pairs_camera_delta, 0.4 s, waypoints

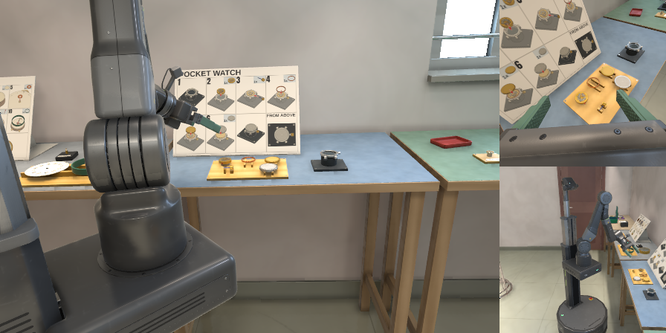R -130 -117 1021, 64 30 71, 67 23 -70, 110. Base. Camera 403, -4 -93 -36

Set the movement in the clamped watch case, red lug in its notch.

position x=+26 y=+32 z=+41 rotation rx=-0.5 ry=-8.3 rz=-3.2 grip=-40
